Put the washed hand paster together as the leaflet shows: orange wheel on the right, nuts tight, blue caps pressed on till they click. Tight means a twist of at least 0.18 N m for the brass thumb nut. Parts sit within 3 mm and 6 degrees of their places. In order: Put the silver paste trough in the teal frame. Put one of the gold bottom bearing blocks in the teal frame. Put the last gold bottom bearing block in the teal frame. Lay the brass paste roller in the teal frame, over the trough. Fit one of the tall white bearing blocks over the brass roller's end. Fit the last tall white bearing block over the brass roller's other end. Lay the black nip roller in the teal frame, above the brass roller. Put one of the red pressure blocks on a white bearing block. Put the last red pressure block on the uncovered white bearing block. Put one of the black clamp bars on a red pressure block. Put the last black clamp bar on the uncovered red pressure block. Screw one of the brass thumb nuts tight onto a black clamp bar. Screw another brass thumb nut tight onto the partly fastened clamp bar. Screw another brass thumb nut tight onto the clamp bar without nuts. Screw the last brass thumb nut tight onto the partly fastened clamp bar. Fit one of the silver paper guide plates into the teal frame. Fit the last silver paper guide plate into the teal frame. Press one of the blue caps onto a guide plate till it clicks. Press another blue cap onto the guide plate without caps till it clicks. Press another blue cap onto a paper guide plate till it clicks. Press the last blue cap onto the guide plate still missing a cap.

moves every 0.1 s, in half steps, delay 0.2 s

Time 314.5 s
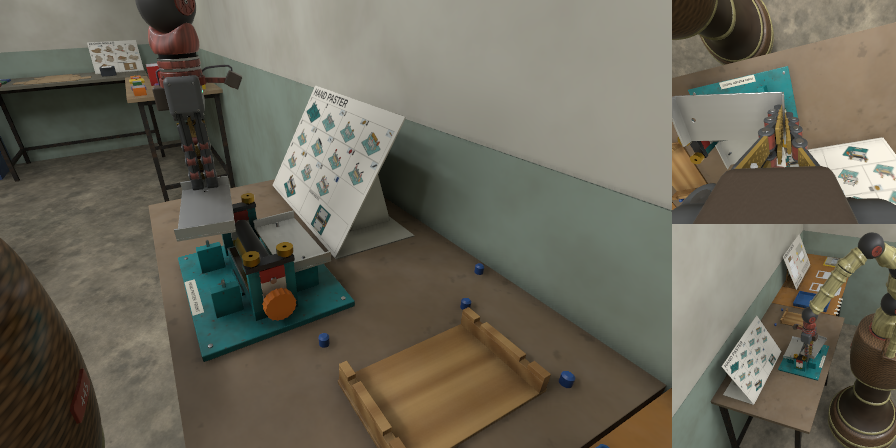C529 R439562413499600500468500595002e407411356

R496552483497492501500
R499548494
R498534496
R498516496
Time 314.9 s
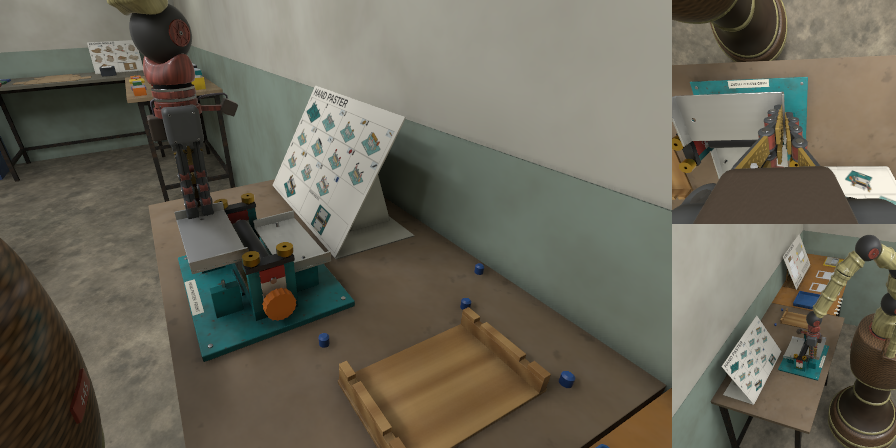C529 R438573407498600498455501590002e409414357

R498504496
hold
R499496497
hold
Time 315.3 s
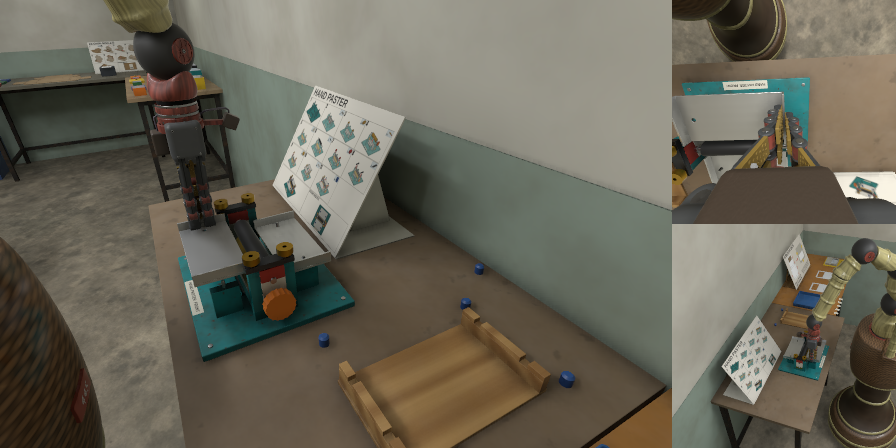C529 R438577407499600498456501590002e411417361

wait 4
R499502497498500499500
R498508499498500496500
R498512499
R498512499
